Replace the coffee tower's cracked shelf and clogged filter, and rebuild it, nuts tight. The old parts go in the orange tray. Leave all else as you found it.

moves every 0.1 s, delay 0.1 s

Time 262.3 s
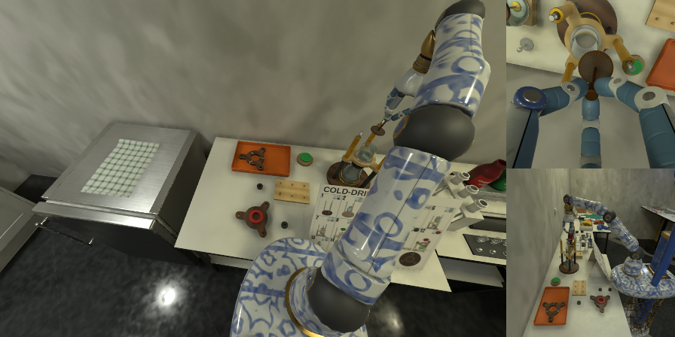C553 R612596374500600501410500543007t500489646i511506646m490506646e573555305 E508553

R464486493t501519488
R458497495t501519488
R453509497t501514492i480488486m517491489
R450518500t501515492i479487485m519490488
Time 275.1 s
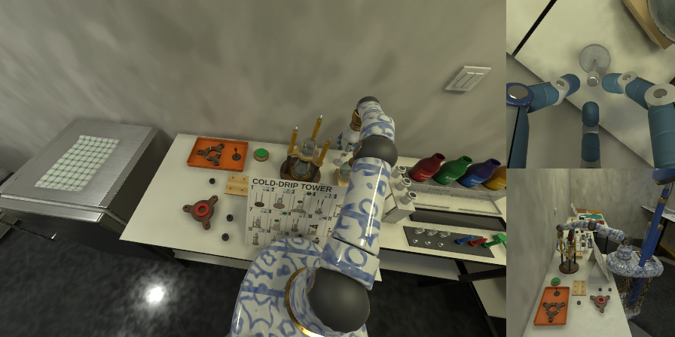C553 R612672402506600502401506487026t500480646i518511647m482510646e578592327 E508553

hold
hold
R500502499
R500506498
R500511498
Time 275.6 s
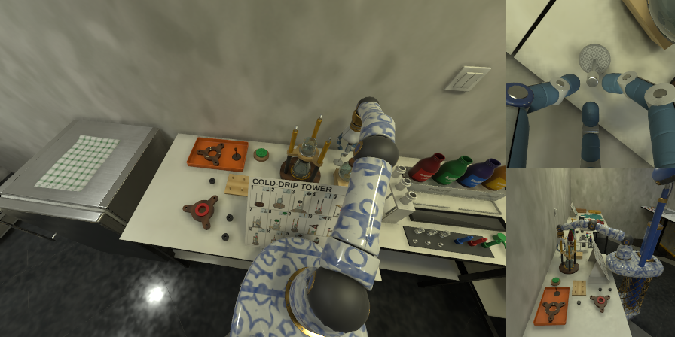C553 R612672402506600503401506487026t500480646i518511647m482510646e578592327 E508553

R500514499
R500512500
R500508500
R500504500
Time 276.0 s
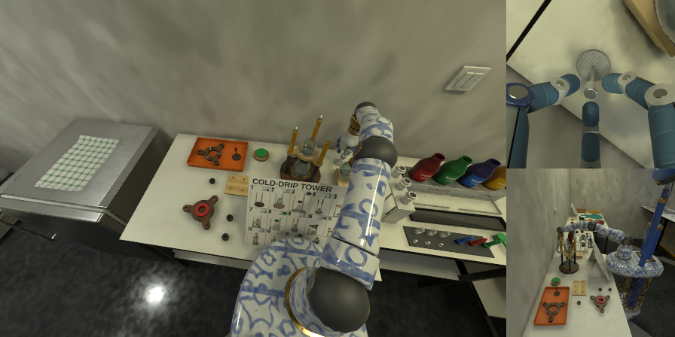C553 R612677402506600503401506487026t500480646i518511647m482510646e579593327 E508553

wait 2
Rt500502500i498499500m501499500
Rt500504500i496498500m503498500
hold
Rt500504500i496497500m503498500
